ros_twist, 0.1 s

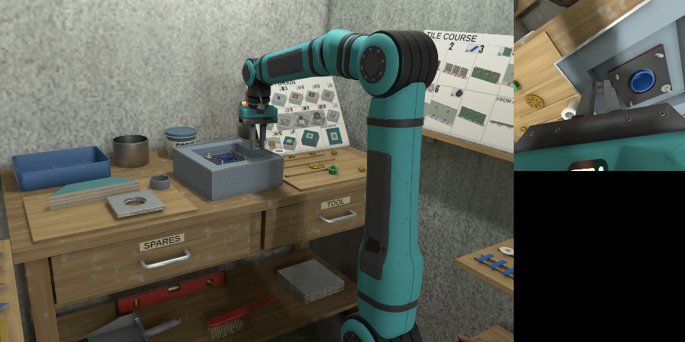R 667 -48 120, 0 -1 -100, 25 97 -1, 18. Camera -466 682 517, 79 -51 -34, -53 -85 3

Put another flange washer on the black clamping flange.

twist: {linear: {x: 0.010, y: 0.209, z: -0.005}, angular: {x: 0.00, y: 0.00, z: 0.00}}
gripper: {position: 0.015}
